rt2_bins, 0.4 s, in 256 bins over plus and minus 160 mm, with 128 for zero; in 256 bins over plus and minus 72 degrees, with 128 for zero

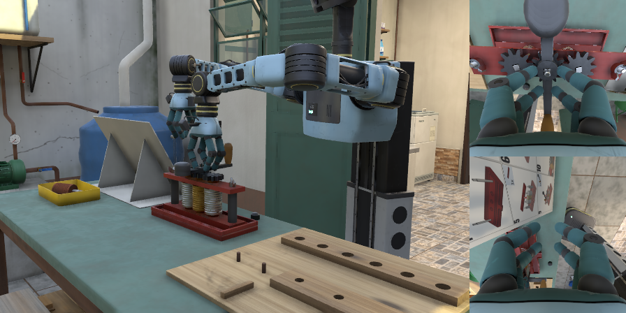R 494 -234 220, 0 1 -100, -92 -39 0, 20, tips 19 -18 131, 19 18 131, -19 18 131, -19 -18 131. L 497 28 158, 3 3 -100, 42 -91 -1, 26, tips 19 20 130, 19 -22 131, -19 -14 131, -19 14 131. Base. Camera 829 1156 363, -34 -93 -15, -94 35 0

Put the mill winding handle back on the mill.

0 128 128 128 128 128 128 208 128 128 128 128 128 128 128 128 128 128 128 128 122 134 157 128 128 131 149 128 137 129 128 120 128 128 116 128 128 141 128 128 128 128
